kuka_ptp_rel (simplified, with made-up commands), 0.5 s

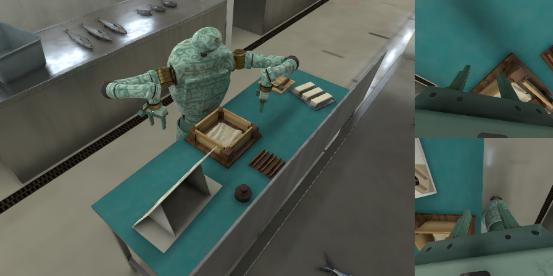R joints 153 80 -114 123 -119 132 -135, 401 -374 188, 1 1 -100, -77 -64 -1, 60. L joints 110 54 -78 121 -121 125 77, 446 216 142, -3 -4 -100, 78 -62 0, 60. Torso joints 187. Base. Camera 1463 -587 1162, -64 29 -71, 42 91 0

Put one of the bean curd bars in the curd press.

R: PTP_REL {A1 0.00, A2 0.05, A3 0.00, A4 -0.01, A5 -0.04, A6 0.03, A7 -0.07}
L: PTP_REL {A1 0.48, A2 23.53, A3 0.18, A4 5.81, A5 -1.14, A6 2.13, A7 -7.89}
